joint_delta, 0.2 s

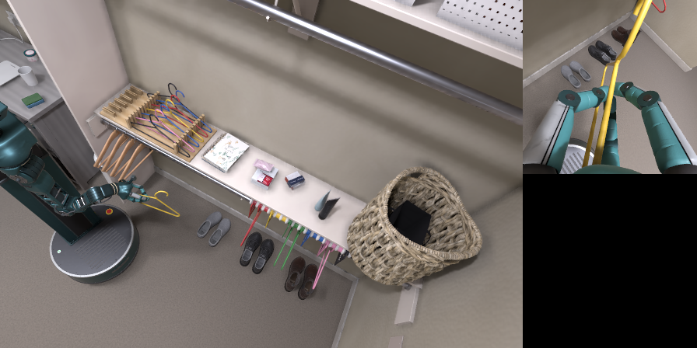R joints -34 -2 140 43 -85 94, 369 293 890, 60 47 -65, 53 -84 -12, 3, tips 0 -5 150, 9 5 155, -11 6 154. Torso joints 567. Base. Camera 1145 -29 2320, -24 50 -83, 79 60 14

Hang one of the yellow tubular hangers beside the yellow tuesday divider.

R500500500500500500498t500501500i499499499m500500499 B509500500
